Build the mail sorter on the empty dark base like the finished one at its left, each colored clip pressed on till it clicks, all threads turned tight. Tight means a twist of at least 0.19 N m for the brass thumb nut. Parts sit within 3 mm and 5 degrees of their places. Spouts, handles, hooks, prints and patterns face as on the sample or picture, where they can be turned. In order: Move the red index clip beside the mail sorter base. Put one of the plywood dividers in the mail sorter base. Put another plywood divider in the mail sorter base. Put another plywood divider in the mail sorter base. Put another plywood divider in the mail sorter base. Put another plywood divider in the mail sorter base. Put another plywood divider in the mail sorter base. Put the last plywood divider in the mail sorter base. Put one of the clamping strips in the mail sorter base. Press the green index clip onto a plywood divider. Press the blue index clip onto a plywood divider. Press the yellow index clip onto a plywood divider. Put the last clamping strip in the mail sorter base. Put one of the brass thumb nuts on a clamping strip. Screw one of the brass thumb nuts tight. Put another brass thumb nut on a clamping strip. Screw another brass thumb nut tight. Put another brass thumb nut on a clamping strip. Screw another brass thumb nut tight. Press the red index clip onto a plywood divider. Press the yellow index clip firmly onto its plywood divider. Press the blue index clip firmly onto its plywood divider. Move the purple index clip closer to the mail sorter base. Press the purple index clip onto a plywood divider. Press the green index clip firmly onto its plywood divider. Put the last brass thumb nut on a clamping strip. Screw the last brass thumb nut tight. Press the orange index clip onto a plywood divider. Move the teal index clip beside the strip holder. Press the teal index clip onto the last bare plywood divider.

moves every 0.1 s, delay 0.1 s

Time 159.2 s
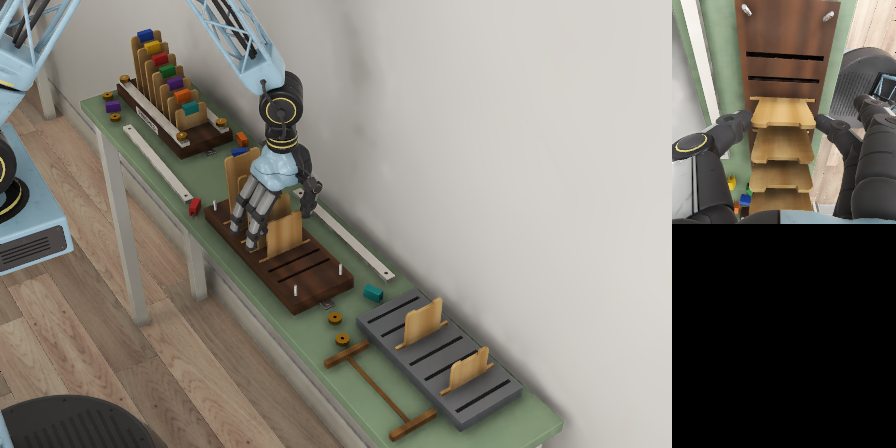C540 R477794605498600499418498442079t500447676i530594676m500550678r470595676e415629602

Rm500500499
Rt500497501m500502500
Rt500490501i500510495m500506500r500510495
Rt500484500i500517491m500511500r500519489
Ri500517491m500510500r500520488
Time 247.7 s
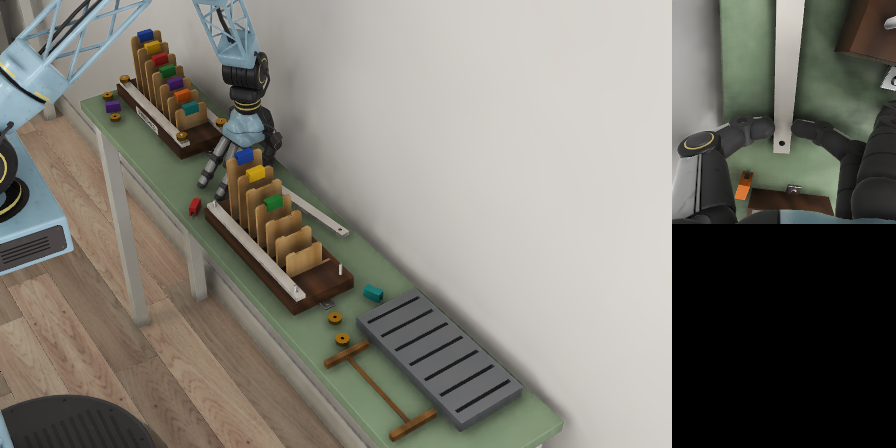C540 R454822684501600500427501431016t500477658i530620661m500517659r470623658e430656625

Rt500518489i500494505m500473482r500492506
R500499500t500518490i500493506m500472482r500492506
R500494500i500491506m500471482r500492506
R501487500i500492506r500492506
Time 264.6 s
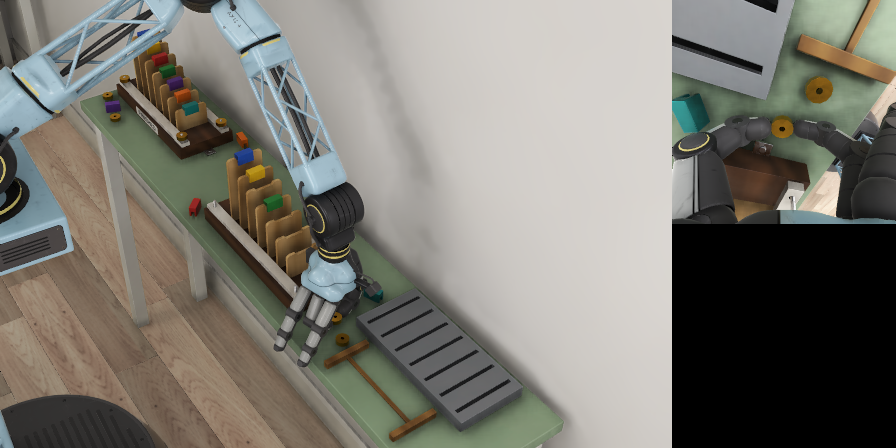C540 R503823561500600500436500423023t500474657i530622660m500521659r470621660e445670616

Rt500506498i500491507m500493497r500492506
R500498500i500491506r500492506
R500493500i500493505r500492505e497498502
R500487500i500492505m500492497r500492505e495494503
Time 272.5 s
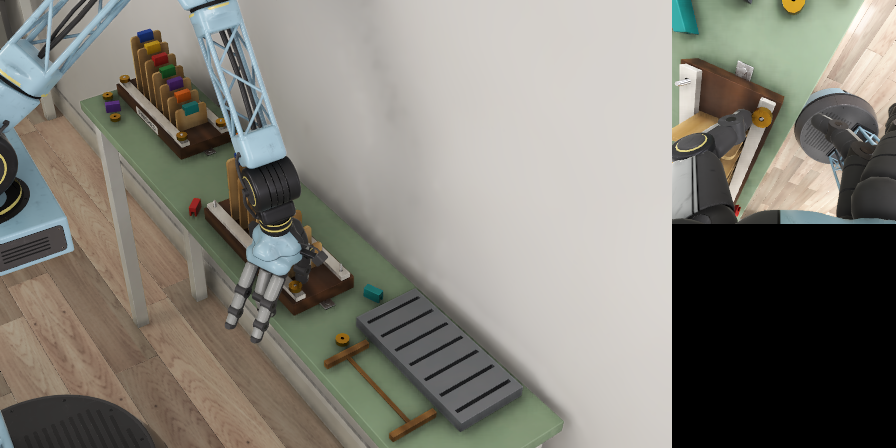C540 R480808565505600508444509418077t500446676i530624657m500547678r470625657e430646610

R494500479t500503500
R485500483t500505500
R478500491t500507500
R474500501t500509500
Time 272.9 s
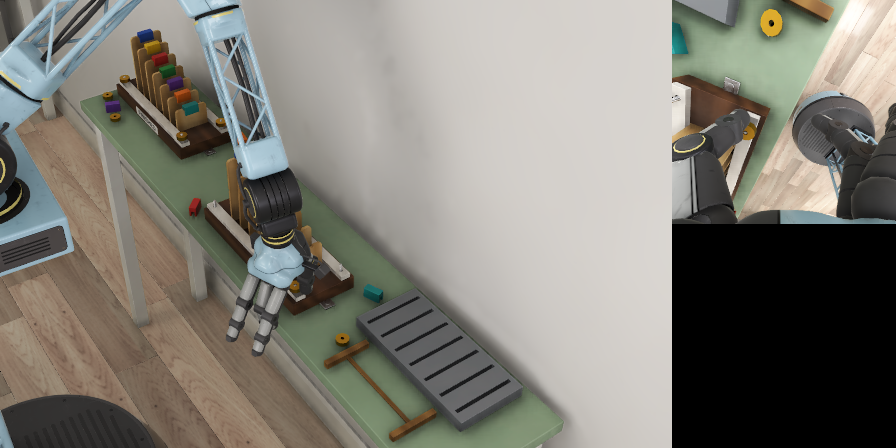C540 R479808556506600507442509419079t500444676i530624657m500547678r470625657e433645604

R477500514t500507499
R484500521
R496501522
R505501522t500497500
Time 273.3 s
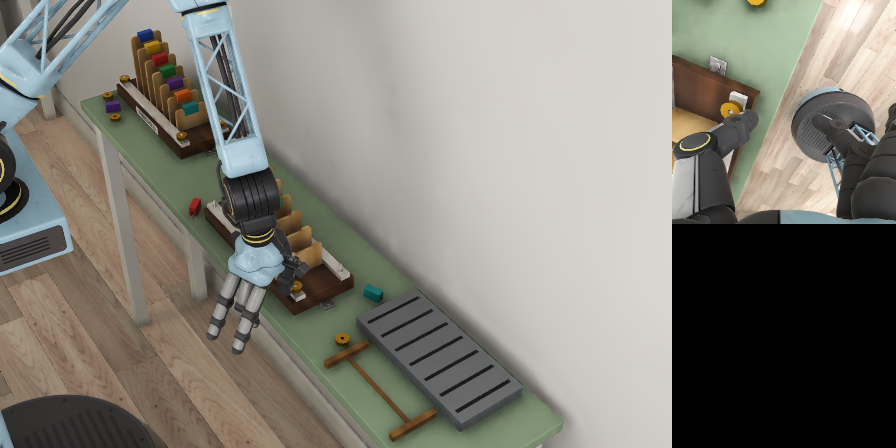C540 R471808560506600508442510419068t500455675i530624657m500547678r470625657e430642605

R515501518t500494501
R522501511t500492501e503510513
R525500499t500491501e508512507
R524500487t500493501e511511500
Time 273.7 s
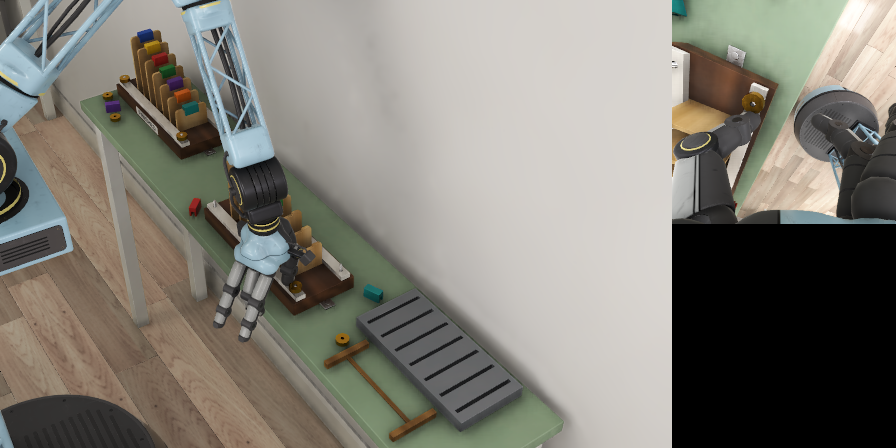C540 R474808567505600508444509418068t500455675i530624657m500547678r470625657e428644610

R515500479t500497501
R506500476
R495500477t500502500
R487500482t500505500
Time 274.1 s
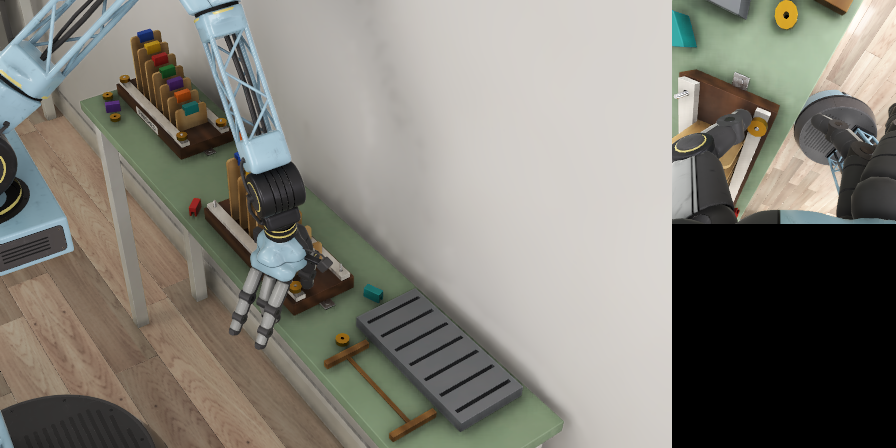C540 R481808560505600508443509418079t500444677i530624657m500547678r470625657e433647607

R479500490t500507500
R475500500t500509500
R476501512t500508499
R482501521
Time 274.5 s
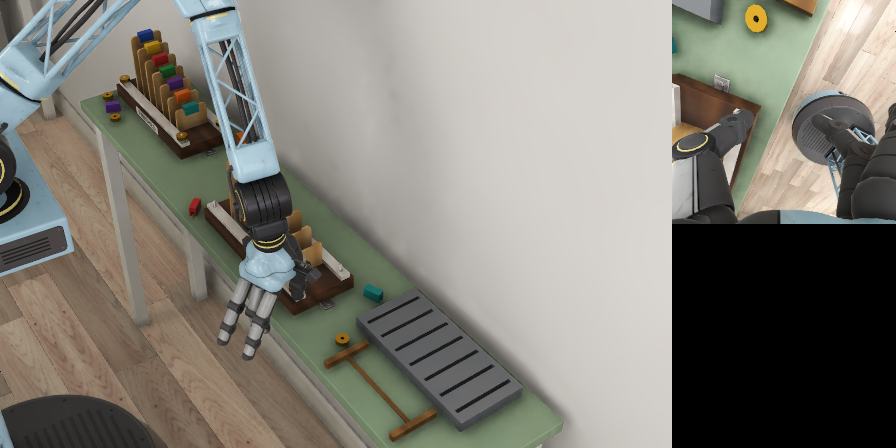C540 R476808555506600508441510420072t500451676i530624657m500547678r470625657e432644603

R494501523
R504501522t500498500
R513500518t500495501e498506516
R520500512t500492501e502510514
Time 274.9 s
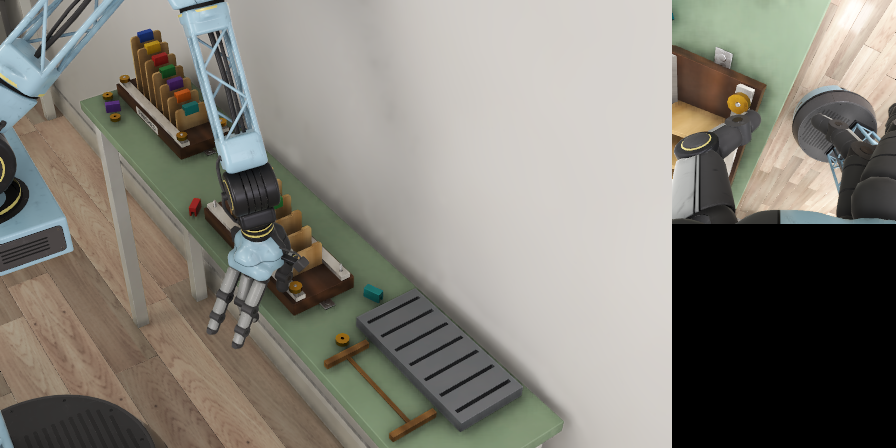C540 R471809564505600508443510419065t500458675i530624657m500547678r470625657e429642607

R524500501t500490501
R526500489t500490501
R518500479
R508500476
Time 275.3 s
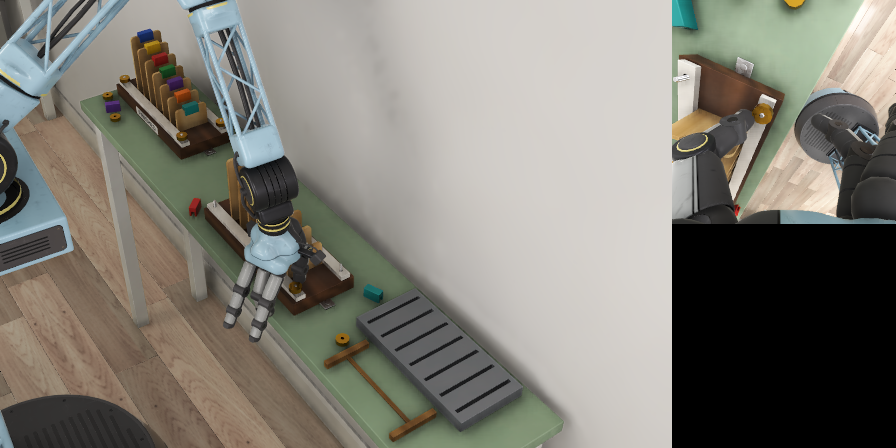C540 R479809566505600508444509418075t500448676i530624657m500547678r470625657e430646610

R496500477t500502500
R490500481t500505500
R490500488t500507500
Rt500509500
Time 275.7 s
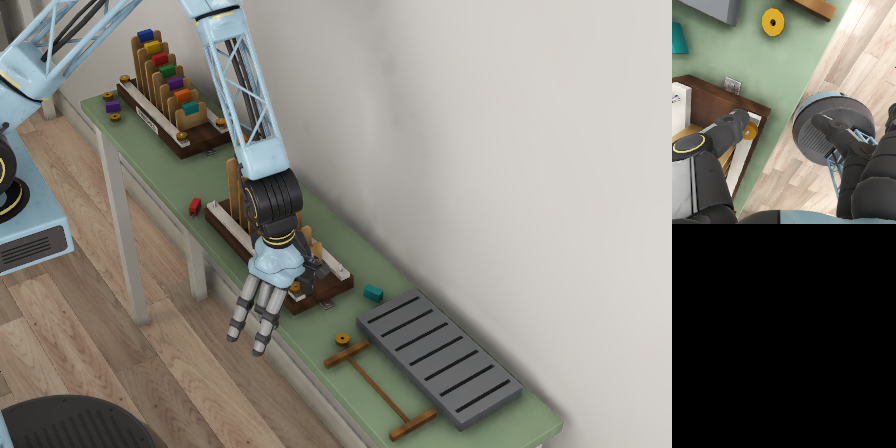C540 R480809556505600508443510419080t500443676i530624657m500547678r470625657e434646604

R496500500t500509500
Rt500507499
hold
R498500501
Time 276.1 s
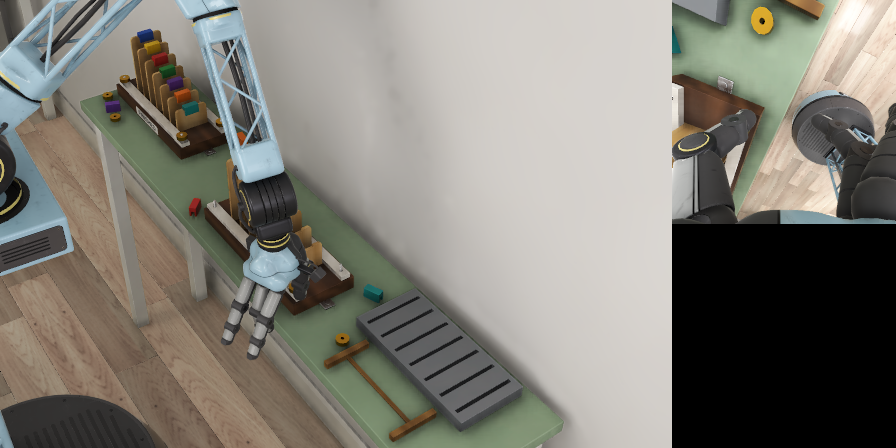C540 R478809556505600508442510419070t500453676i530624657m500547678r470625657e433646604

R492500501
R484500503t500499500
R481500508
R484500512t500497501
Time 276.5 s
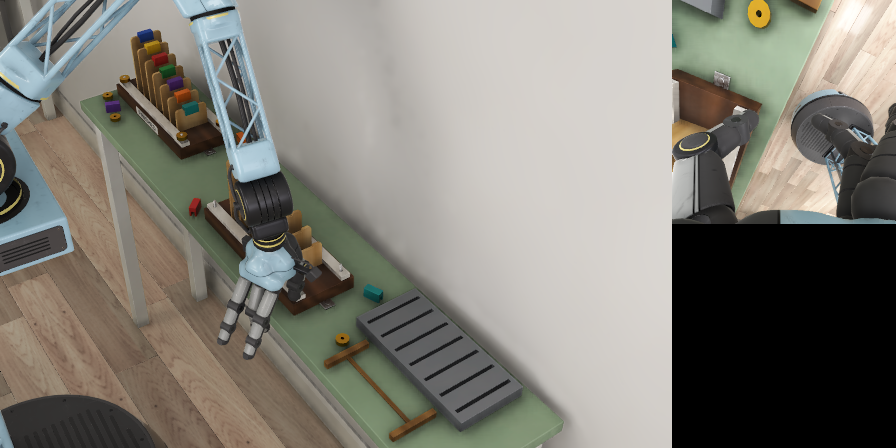C540 R474809557505600508443509419068t500455675i530624657m500547678r470625657e431644603

R491500510t500496501
Rt500495501
hold
Rt500494501
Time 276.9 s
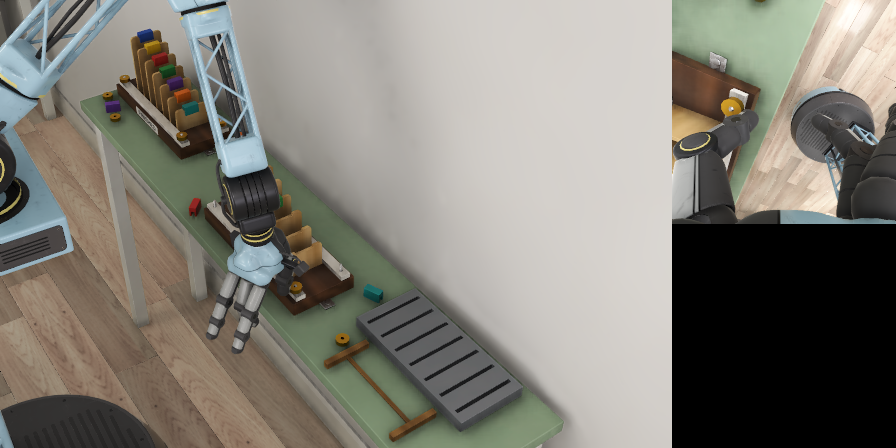C540 R471809559505600508443509418069t500454676i530624657m500547678r470625657e430642604

R501500502t500494500
R502500509t500493500e498502509
R503500516
R508500519t500491501
